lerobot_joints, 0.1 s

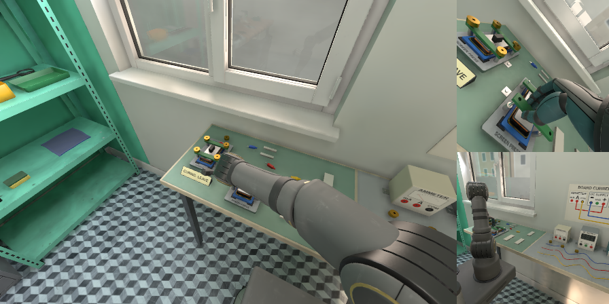R joints -42 11 17 110 -47 49 87, 360 322 76, 0 0 -100, 100 -1 0, 13, tips 13 27 105, 18 53 105, 3 53 106. Torso joints 441. Base. Head 26 45. Camera 12 196 593, 63 31 -71, 44 -90 0
{"j1.pos": -42.1, "j2.pos": 10.5, "j3.pos": 17.0, "j4.pos": 110.1, "j5.pos": -47.3, "j6.pos": 49.2, "j7.pos": 87.5, "grip.pos": 16, "thumb_x.pos": 12.8, "thumb_y.pos": 27.0, "thumb_z.pos": 104.8, "index_x.pos": 18.0, "index_y.pos": 52.8, "index_z.pos": 104.9, "middle_x.pos": 3.4, "middle_y.pos": 52.8, "middle_z.pos": 105.9, "t1.pos": 440.7, "forward.pos": 0.0, "left.pos": 0.0, "turn_left.pos": 0.0, "pan.pos": 26.3, "tilt.pos": 45.5}

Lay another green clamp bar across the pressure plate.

{"j1.pos": -42.2, "j2.pos": 10.6, "j3.pos": 16.9, "j4.pos": 110.4, "j5.pos": -47.7, "j6.pos": 48.7, "j7.pos": 88.0, "grip.pos": 0, "thumb_x.pos": 14.3, "thumb_y.pos": 41.5, "thumb_z.pos": 100.1, "index_x.pos": 17.5, "index_y.pos": 45.8, "index_z.pos": 102.8, "middle_x.pos": 3.6, "middle_y.pos": 47.5, "middle_z.pos": 103.6, "t1.pos": 440.7, "forward.pos": 0.0, "left.pos": 0.0, "turn_left.pos": 0.0, "pan.pos": 26.2, "tilt.pos": 45.5}
